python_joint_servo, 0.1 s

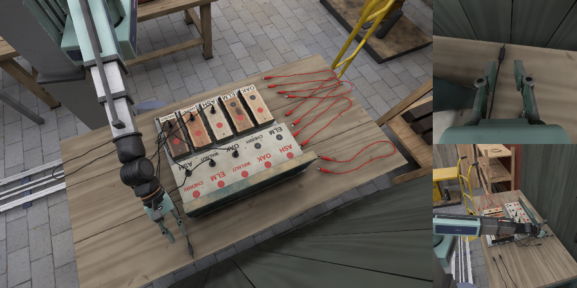R joints 78 74 87 89 30 -22 144, 251 -767 878, 35 -74 -58, -91 -42 0, 30. Torso joints 696. Base. Camera 373 -808 1606, 5 41 -91, 99 -13 -1
arm.servo_j([1.369, 1.288, 0.087, 0.089, 0.522, -0.392, 2.514])
arm.gripper.move(0.030)
torso.move(0.696)
base.move(0.000, 0.000, 0.000)

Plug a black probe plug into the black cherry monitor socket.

arm.servo_j([1.347, 1.276, 0.105, 0.106, 0.495, -0.371, 2.550])
